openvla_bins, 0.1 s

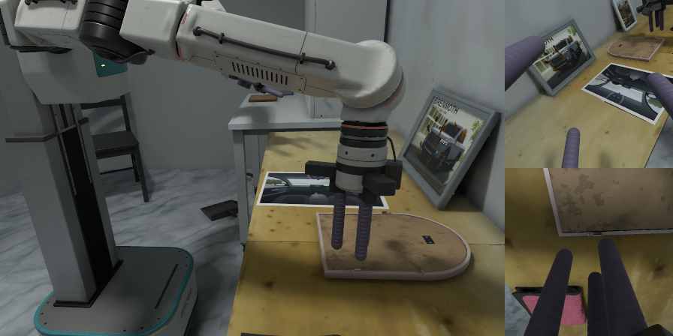R 154 118 531, -1 97 24, 79 -14 60, 33. L 62 -271 1054, 61 39 -69, -80 30 -53, 116. Camera 376, -5 -93 -36

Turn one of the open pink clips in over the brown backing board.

129 136 131 129 127 128 59 128 128 128 128 128 128 255
